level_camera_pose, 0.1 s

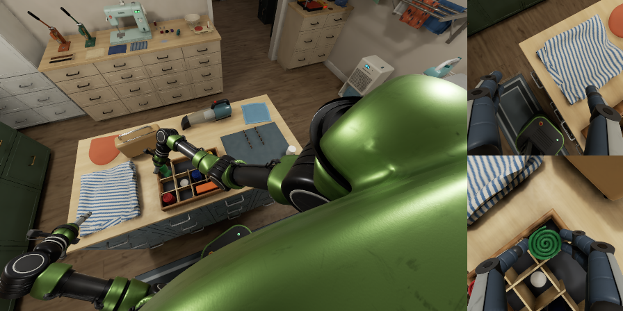R -400 811 399, -39 92 11, 23 -2 97, 45, tips 0 -31 145, 12 30 147, -12 31 146. L -601 688 47, -48 86 15, 29 -1 96, 126, tips 0 75 145, 12 -74 147, -12 -74 147. Base. Head -34 60. Camera 933, 0 87 49, 100 0 0
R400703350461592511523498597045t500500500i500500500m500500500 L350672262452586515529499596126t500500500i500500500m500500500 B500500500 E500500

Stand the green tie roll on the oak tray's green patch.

R400707350462592511523498597030t500510498i500491498m500490498
